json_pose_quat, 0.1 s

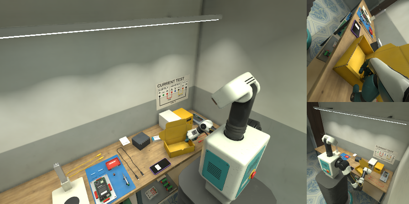R 417 -323 48, 32 -12 -94, 36 93 0, 20, tips 16 22 106, 17 71 107, 6 43 74, -10 40 66, -21 39 60. Base. Camera -181 488 999, 70 -52 -50, -61 -79 -4
{"arm": {"position": [0.417, -0.323, 0.048], "rotation": [0.170, 0.182, 0.968, -0.032], "gripper": 0.020, "thumb": [0.016, 0.022, 0.106], "index": [0.017, 0.071, 0.107], "middle": [0.006, 0.043, 0.074], "ring": [-0.010, 0.040, 0.066], "little": [-0.021, 0.039, 0.060]}, "base": [0.000, 0.000, 0.000]}

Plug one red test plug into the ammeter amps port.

{"arm": {"position": [0.417, -0.323, 0.047], "thumb": [0.017, 0.022, 0.107], "index": [0.016, 0.072, 0.107]}}
